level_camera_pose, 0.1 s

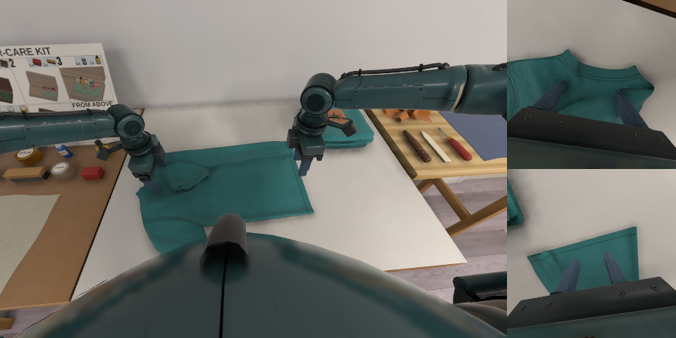R 126 437 363, 0 100 -1, 9 -1 -100, 45. L -283 505 372, 0 100 2, -9 -2 100, 89. Base. Head -6 52. Camera 1300, 0 78 62, 100 0 0
R532609341500600499509499400045 L429626343500600502491498600089 B500500500 E500500

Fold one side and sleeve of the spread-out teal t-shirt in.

R532609337500600499509499400041 L429627343500600502491498600093
